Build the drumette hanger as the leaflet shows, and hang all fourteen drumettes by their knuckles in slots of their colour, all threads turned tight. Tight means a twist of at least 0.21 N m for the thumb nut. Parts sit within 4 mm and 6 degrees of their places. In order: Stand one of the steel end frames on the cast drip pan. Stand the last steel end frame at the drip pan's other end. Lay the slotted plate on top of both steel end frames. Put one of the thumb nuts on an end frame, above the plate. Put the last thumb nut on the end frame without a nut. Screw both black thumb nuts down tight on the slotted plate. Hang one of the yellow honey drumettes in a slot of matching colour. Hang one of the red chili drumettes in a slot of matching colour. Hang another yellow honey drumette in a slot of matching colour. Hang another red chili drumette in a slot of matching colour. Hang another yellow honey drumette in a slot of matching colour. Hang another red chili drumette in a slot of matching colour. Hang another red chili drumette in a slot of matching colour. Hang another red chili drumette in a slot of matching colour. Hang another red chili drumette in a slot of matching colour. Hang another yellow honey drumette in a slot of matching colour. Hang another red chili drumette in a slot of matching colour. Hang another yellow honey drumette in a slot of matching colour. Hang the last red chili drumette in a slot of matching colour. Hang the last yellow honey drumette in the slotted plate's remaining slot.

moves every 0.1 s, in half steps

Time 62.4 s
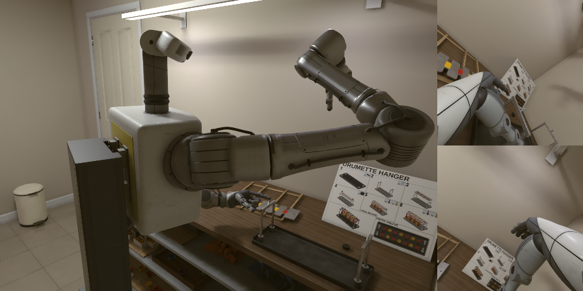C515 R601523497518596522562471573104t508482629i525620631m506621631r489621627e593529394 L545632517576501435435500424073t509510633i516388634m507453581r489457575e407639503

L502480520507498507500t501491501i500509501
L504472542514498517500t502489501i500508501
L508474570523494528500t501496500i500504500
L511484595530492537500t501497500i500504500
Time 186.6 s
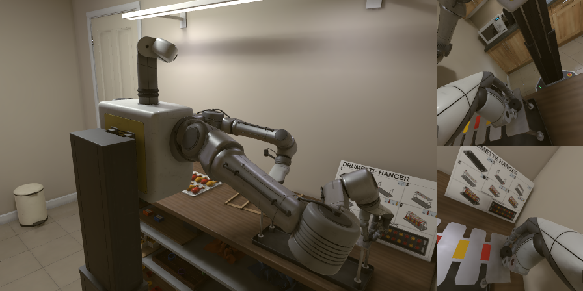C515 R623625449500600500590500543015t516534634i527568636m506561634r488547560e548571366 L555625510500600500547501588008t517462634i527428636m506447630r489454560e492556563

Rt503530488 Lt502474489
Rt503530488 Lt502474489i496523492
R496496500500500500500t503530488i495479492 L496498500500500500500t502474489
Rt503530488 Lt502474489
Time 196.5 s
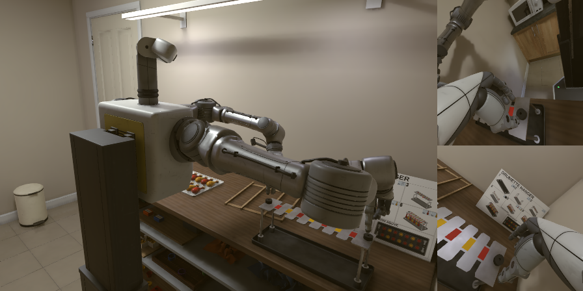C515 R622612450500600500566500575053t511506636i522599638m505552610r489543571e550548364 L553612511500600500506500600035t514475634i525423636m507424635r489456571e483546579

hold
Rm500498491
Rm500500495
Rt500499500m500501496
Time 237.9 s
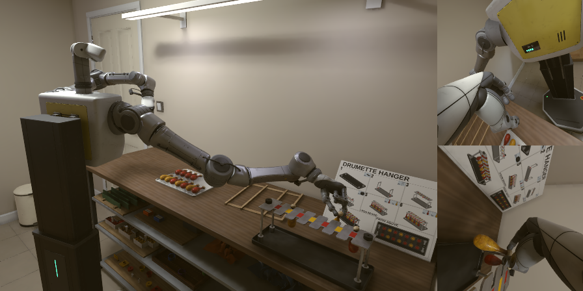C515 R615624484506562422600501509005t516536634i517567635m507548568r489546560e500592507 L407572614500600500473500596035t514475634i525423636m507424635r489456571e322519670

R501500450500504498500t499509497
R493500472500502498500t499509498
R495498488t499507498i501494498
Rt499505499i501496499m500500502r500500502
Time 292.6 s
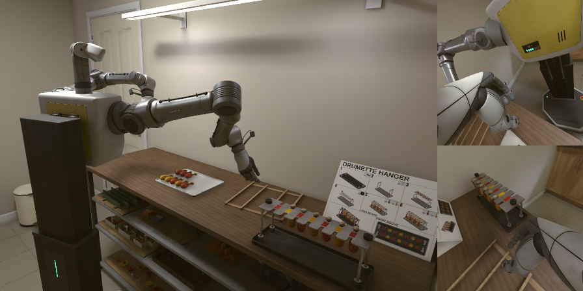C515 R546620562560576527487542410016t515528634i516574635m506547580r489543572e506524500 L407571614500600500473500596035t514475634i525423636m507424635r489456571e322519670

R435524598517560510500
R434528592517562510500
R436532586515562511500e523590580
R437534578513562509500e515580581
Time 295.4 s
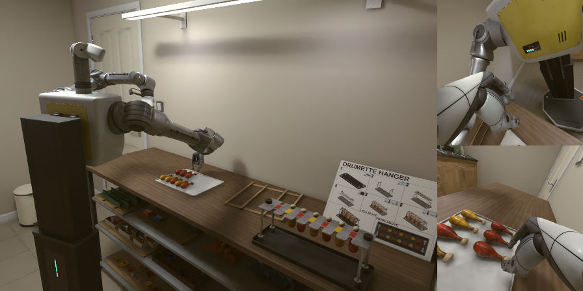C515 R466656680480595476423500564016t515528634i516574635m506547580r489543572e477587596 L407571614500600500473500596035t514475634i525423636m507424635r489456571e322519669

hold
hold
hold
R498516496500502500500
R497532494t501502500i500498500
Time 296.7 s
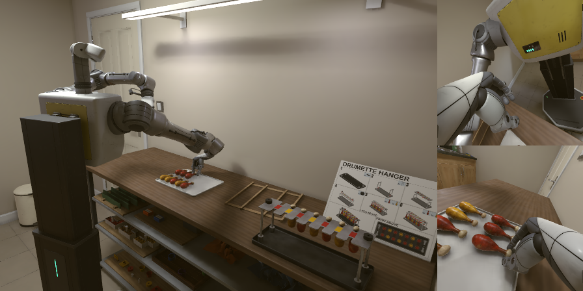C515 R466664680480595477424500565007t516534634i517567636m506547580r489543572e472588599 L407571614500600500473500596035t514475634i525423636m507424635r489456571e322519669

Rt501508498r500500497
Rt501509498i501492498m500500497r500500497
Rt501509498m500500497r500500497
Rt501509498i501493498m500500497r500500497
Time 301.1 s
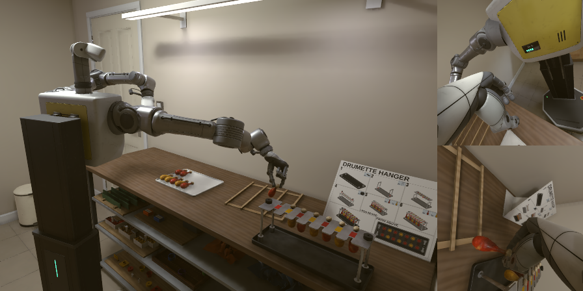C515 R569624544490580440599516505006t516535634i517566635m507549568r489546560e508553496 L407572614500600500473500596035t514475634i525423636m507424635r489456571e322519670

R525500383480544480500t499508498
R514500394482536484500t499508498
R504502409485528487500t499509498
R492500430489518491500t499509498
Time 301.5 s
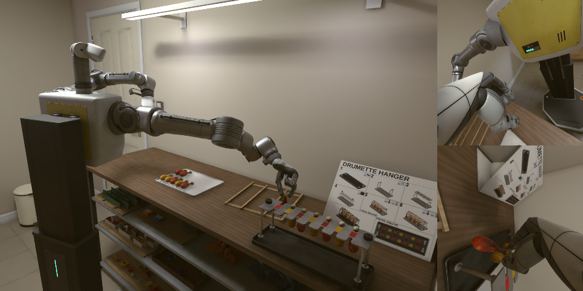C515 R573625522483574435597503477006t516535634i517566635m507549568r489546560e507552493 L407571614500600500473500596035t514475634i525423636m507424635r489456571e322519670

R485500451491510495500t499509498
R488500475t499507498i501493498
R493498491t499504499i501496499m500499501r500500501
Rt499504499m500499503r500499503
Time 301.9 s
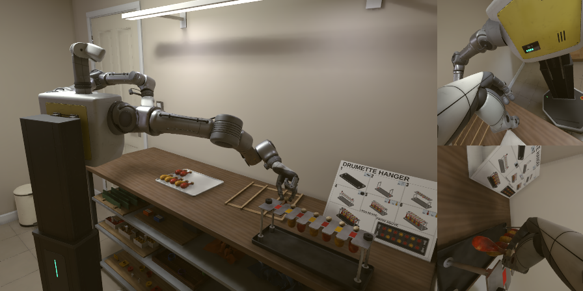C515 R571625516481572433596500473007t516535634i517566635m507549568r489546560e506550491 L407571614500600500473500596035t514475634i525423636m507424635r489456571e322519670

Rt499504499m500499504
R496498498t499505499i500496499r500499503
R491496491t499505499m500500503
R484494483t499505499
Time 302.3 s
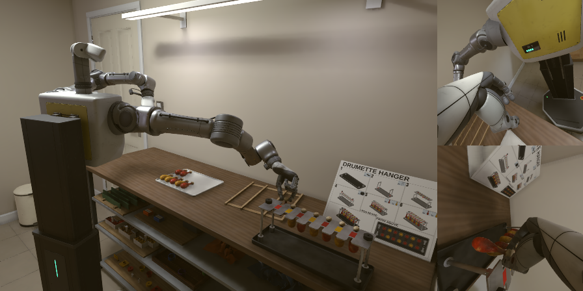C515 R571625515481572433596500473007t516534635i517567636m507547572r489545564e506550491 L407572614500600500473500596035t514475634i525423636m507424635r489456571e322519670

R480492478t499505499r500500501
R478496476t499505499
R482500480t499505498
R485506485t499504499i500497499
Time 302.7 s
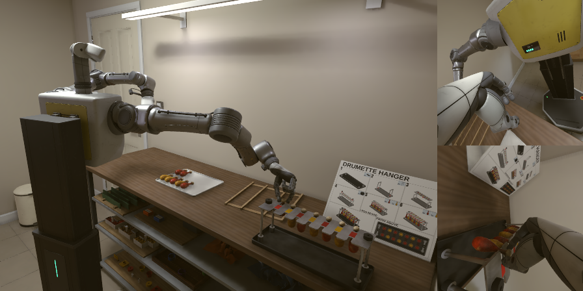C515 R567625511481572433596500473007t516534635i517567636m507548573r489545565e505544488 L407571614500600500473500596035t514475634i525423636m507424635r489456571e322519670

Rt500501500i500499500
R494500497t500499500i501500500
Ri500501500
Rt500499500
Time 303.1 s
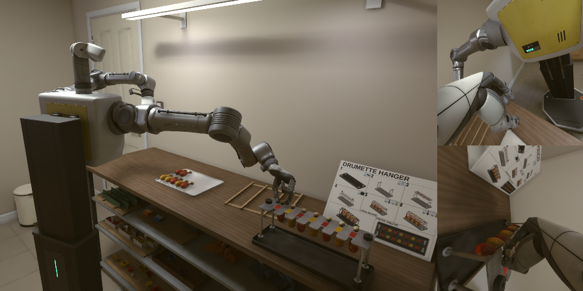C515 R567626511481572433596500473008t516533635i517568636m507548573r489545565e505544488 L407572614500600500473500596035t514475634i525423636m507424635r489456571e322519670

Rt500499500i500501500
Rt500497500i500503500
Rt499494500i499507500m500500502r500499501
Rt499496500i499508500m500499504r500499504
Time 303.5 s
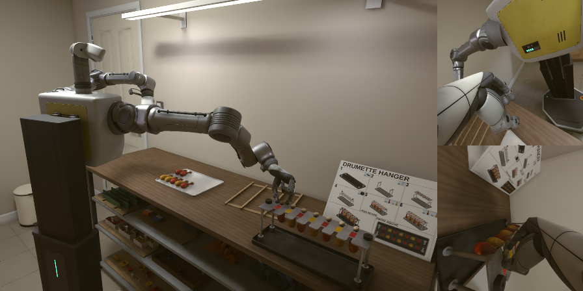C515 R567626510481572433596500473013t515530635i517571636m507548574r489545565e505544488 L407571614500600500473500596035t514475634i525423636m507424635r489456571e322519670

Ri499505500r500499505
Ri500499500m500499504
Rm500500502r500500502
Rm500500502r500500501
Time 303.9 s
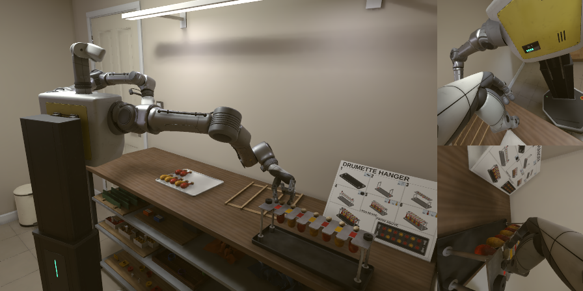C515 R567626510481572433596500473016t515528635i516574636m507546578r489544570e505544488 L407571614500600500473500596035t514475634i525423636m507424635r489456571e322519670

Rm500501502
hold
R498496498r500500501
R496480500
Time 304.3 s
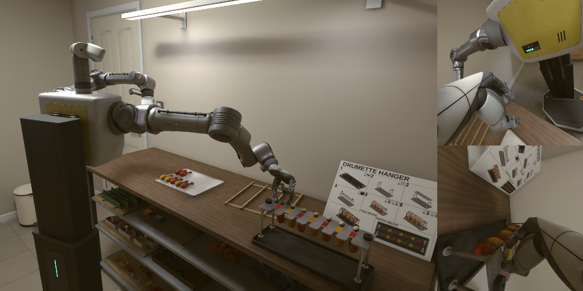C515 R567626510481572433596500473016t515528635i516574636m507547580r489544571e505544488 L407571614500600500473500596035t514475634i525423636m507424635r489456571e322519670

R494460505502498502500
R486458521505490506500e499442512
R474468543507482509500e499450514
R462480568509472515500e499462514
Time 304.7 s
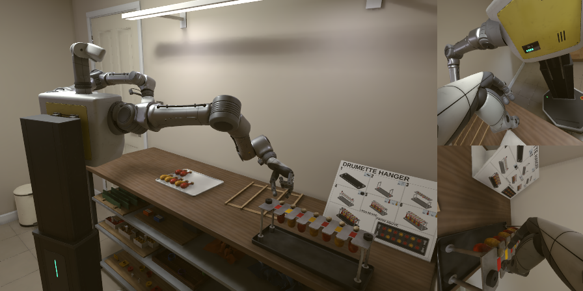C515 R565620514483573434597503478016t515528635i516574636m507547580r489544571e505533490 L407571614500600500473500596035t514475634i525423636m507424635r489456571e322519670

R452488589512462521500
R443494604517456527500
R440498608517454529500
R436502610517452529500
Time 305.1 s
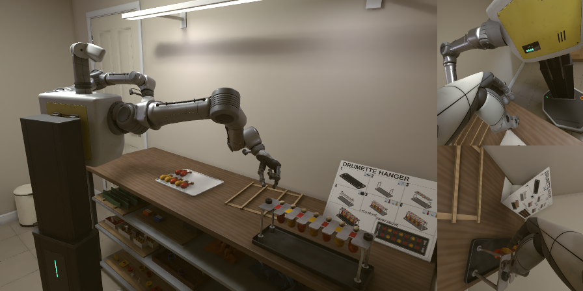C515 R555619536490577437597521510016t515528635i516573636m507547580r489544571e505529492 L407571614500600500473500596035t514475634i525423636m507424635r489456571e322519670

R434506611519452528500
R432508609519452528500
R430510607517452529500
R427512605517452529500
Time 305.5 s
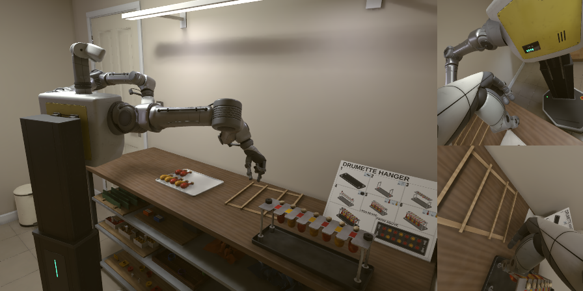C515 R543620556495582443585534541016t515528635i516573636m507547580r489544571e507539493 L407571614500600500473500596035t514475634i525423636m507424635r489456571e322519670

R425514605517452529500
R421518602517452529500
R417520600515450529500
R414522596515450529500
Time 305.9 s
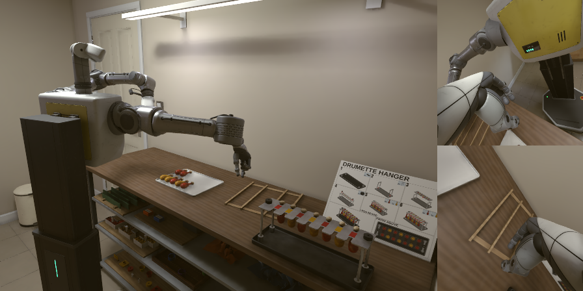C515 R527625581497587450553544573016t515528635i516573636m507547580r489544571e509553499 L407571614500600500473500596035t514475634i525423636m507424635r489456571e322519670

R414522596517450529500
R412526592517450529500
R410528589517450527500
R408530589517448529500
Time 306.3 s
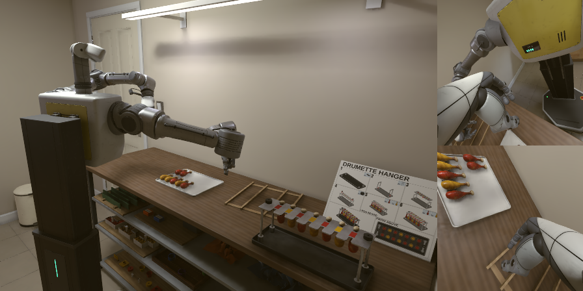C515 R510630600496591458515542590016t515528635i516573636m507547580r489544571e510568510 L407571614500600500473500596035t514475634i525423636m507424635r489456571e322519670

R406532587517448529500
R405534585517446529500
R405536583519446528500
R405538583519446528500
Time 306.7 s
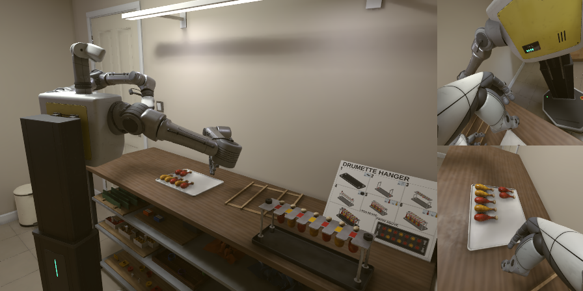C515 R491638618492594467473530591016t515528635i516573636m507547580r489544571e508582525 L407571614500600500473500596035t514475634i525423636m507424635r489456571e322519670

R407540581519446528500
R410540575517448527500
R418542568516452525500
R429540557514460521500
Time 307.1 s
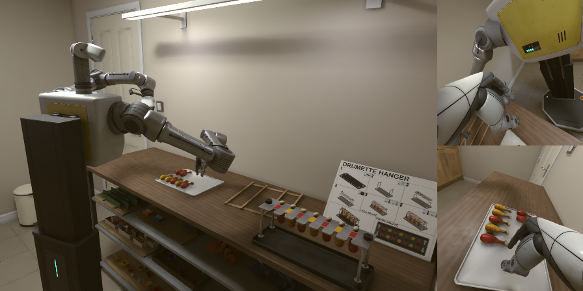C515 R473647634485595473437512577016t515528635i516573636m507547580r489544571e502594543 L407572614500600500473500596035t514475634i525423636m507424635r489456571e322519669

R442538546512468517500
R461534530509478511500
R475530516507488507500
R487518507504494504500
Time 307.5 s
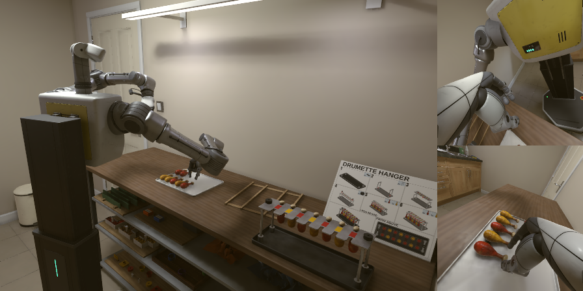C515 R464655642480595476424500565016t515528635i516573636m507547580r489544571e496600553 L407572614500600500473500596035t514475634i525423636m507424635r489456571e322519669

hold
hold
hold
R498516498500502498500
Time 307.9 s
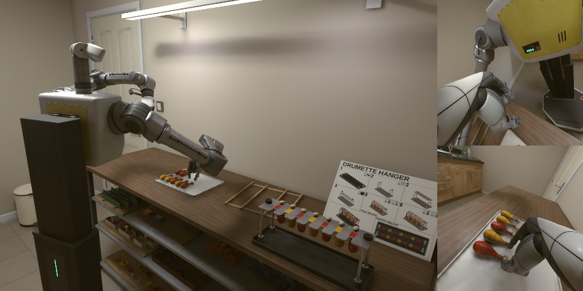C515 R464656642480595477423499564016t515528635i516573636m507547580r489544571e495600553 L407571614500600500473500596035t514475634i525423636m507424635r489456571e322519669

R498534498t501504500i500497500
R498540496498502500500t501507500i500494500
R498532498i500494500
R498518498t501506500i500494500
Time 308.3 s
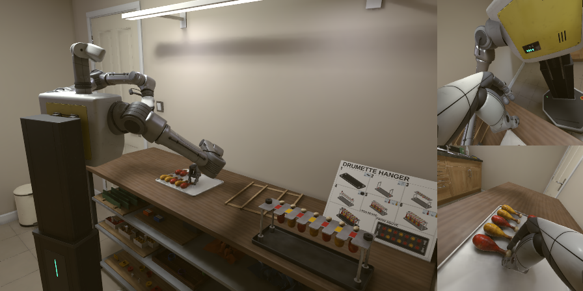C515 R464664642480595476424500565008t516533635i517568636m507547580r489544571e493603554 L407572614500600500473500596035t514475634i525423636m507424635r489456571e322519669

Rt501506500i501494500
Rt501505499i501495499m500500499
Rt501509497i501491497m500500497r500500497
Rt501509496i501490496m500500496
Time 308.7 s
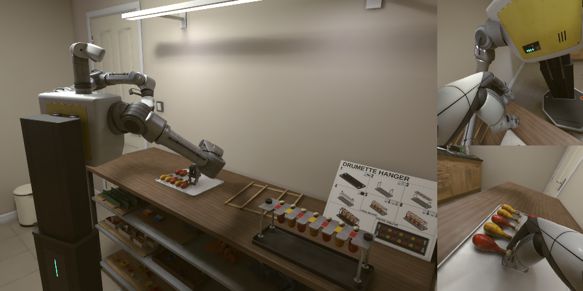C515 R464664642480595476424500565006t516535635i517566636m507547578r489544570e493603554 L407571614500600500473500596035t514475634i525423636m507424635r489456571e322519669

Rt501512497i501489497r500500497
Rt501512497m500500497r500500497
Rt501512498m500500497r500500497
hold
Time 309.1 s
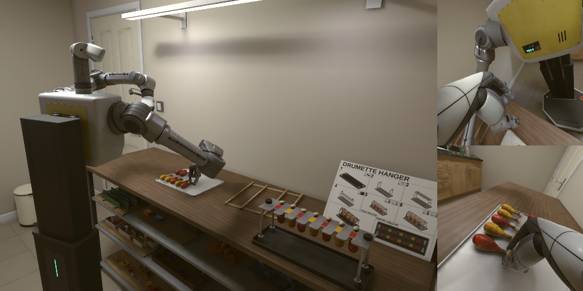C515 R464664642480595476424500565006t516535635i517566636m507548575r489544566e493603554 L407571614500600500473500596035t514475634i525423636m507424635r489456571e322519669

Rt501511497m500500497r500500497
R498498498502500498500
R496492496509500491500t501511497m500500497r500501497
R493482495521500484500
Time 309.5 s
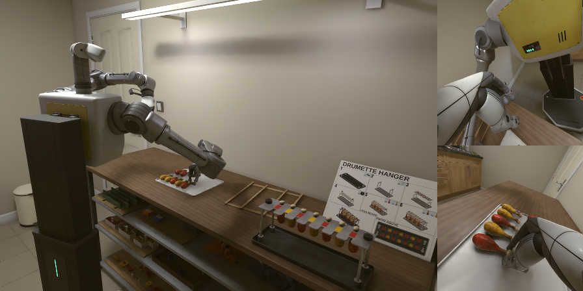C515 R464663642484597480424501565006t516535635i517566636m507548572r489545563e493603552 L407572614500600500473500596035t514475634i525423636m507424635r489456571e322519669

R493470491534500473500t501511497m500500497r500501498
R491462489543500464500
R489460487546500460500t501511497m500501497r500501498
R487460487548500459500e491522428
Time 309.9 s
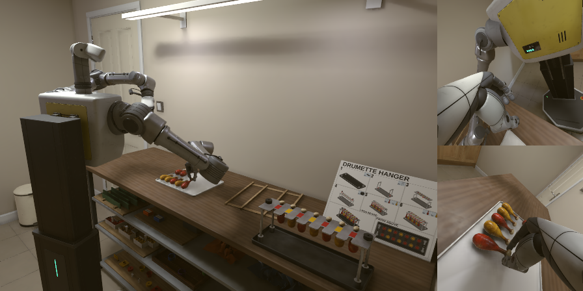C515 R464657641506600505424501565006t516535635i517566636m507548569r489545561e496604538 L407571613500600500473500596035t514475634i525423636m507424635r489456571e322519669

R489460489547500464500e480532434
R489460491543500466500
R489454491537500468500
R491448491533500471500
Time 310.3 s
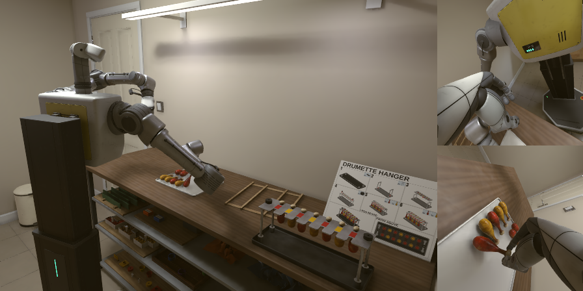C515 R463646641532587537424500565006t516535635i517566636m507549568r489546560e491610525 L407571614500600500473500596035t514475634i525423636m507424635r489456571e322519670

R503448490522502478500t501511497r500501500
R521452490511506487500t501511497
R553456487497512492500t501511497
R581458483489518495500t501511497
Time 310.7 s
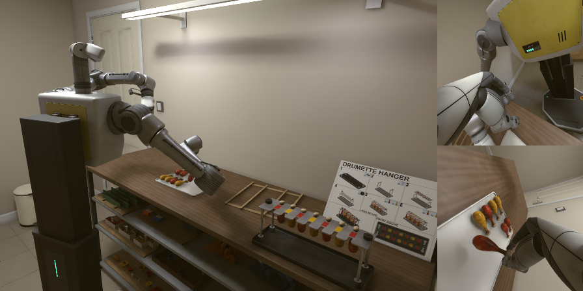C515 R471636638542582539428503570006t516535635i517566636m507549568r489547560e492609521 L407571614500600500473500596035t514475634i525423636m507424635r489456571e322519670

R600458475488524495500t501511497
R610462468486528495500t501511497e533448487
R611464464484530495500t501511497
R611466460484530495500t501511497
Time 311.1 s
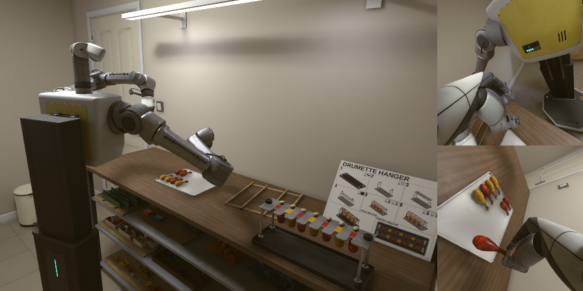C515 R494629631550584521443513581006t516535635i517566636m507549568r489547560e500597517 L407571614500600500473500596035t514475634i525423636m507424635r489456571e322519670

R610468456486530495500t501511497
R610468450486532495500t501511497
R605468444486532495500t501511497
R603468440486534497500t501511497
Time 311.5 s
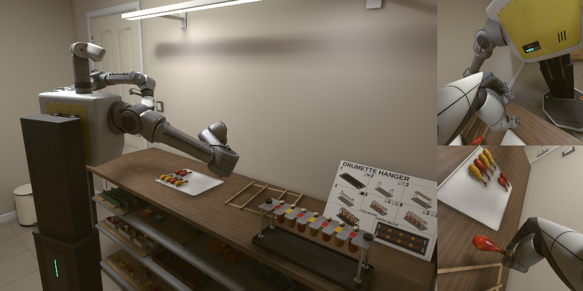C515 R514624621554584504460522589006t516535635i517566636m507549568r489547560e505585511 L407572614500600500473500596035t514475634i525423636m507424635r489456571e322519670

R598470435486534499500t501511497e514454477
R596470429486534499500t501511497e510458475
R591470421488534499500t501511497
R584468414488534499500t501511497
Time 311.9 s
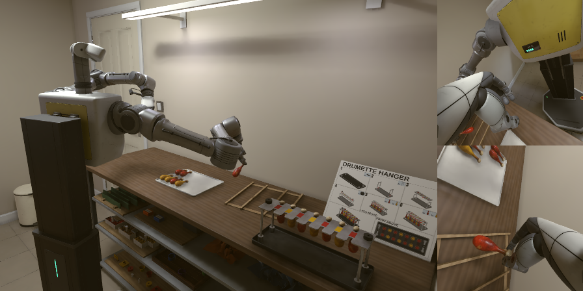C515 R535618606552584483482530594006t516535635i517566636m507549568r489547560e507575505 L407571614500600500473500596035t514475634i525423636m507424635r489456571e322519670

R576468407488536499500t501511497
R571468401490536499500t501511497
R563472394492536499500t501511497
R556472390492534499500t501511497e487470449
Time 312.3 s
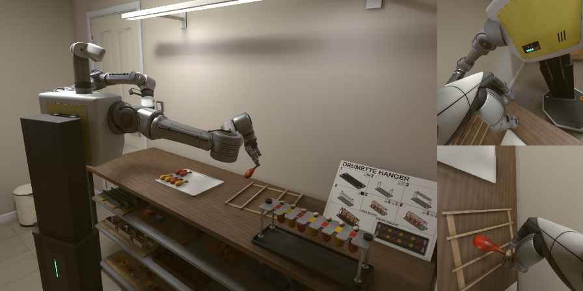C515 R551612582544582464509536593006t516535635i517566636m507549568r489547560e506565494 L407572614500600500473500596035t514475634i525423636m507424635r489456571e322519670

R548472387494534499500t501511497e483480449
R542474384494534499500t501511497e479488448
R537474380494532499500t501511497e475496446
R533476380494532499500t501511497
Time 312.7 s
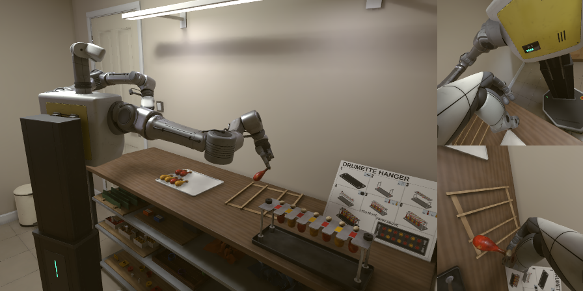C515 R560606557534581452530539587006t516535635i517566636m507549568r489547560e501562482 L407571614500600500473500596035t514475634i525423636m507424635r489456571e322519670

R529478379496532496500t500511497
R527480375496532496500t500511497
R522482373496532496500t500511497
R520482374497532494500t500511497
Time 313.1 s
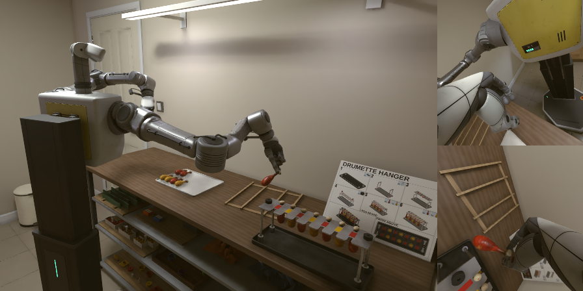C515 R565602532524579444549540578006t516535635i517566636m507549568r489547560e494565471 L407571614500600500473500596035t514475634i525423636m507424635r489456571e322519670

R519486374497532494500t500511497
R516488372497532494500t500511497
R516490372497530494500t500511497
R516492370497530492500t500511497
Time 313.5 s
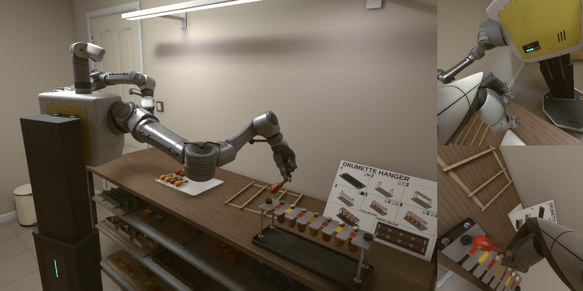C515 R569600506515579440566537565006t516535635i517566636m507549568r489547560e486568462 L407571614500600500473500596035t514475634i525423636m507424635r489456571e322519670

R516496370497530490500t500511497
R518500370499530488500t500511497
R520506372499532486500t500511497e469508473
R524512373497532484500t500511497
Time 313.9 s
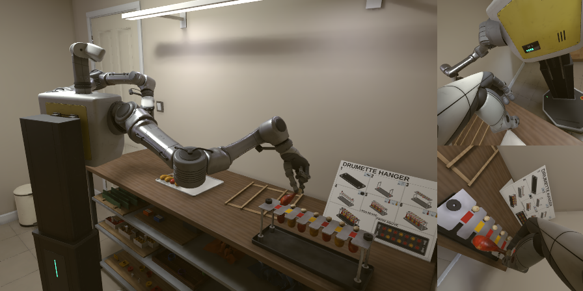C515 R573600480507578438582531548006t516535635i517566636m507549568r489547560e478571455 L407572614500600500473500596035t514475634i525423636m507424635r489456571e322519670

R529520377496530482500t500511497
R535530378496530480500t500511497
R544542386494532476500t500511497
R551552395492530475500t500511497
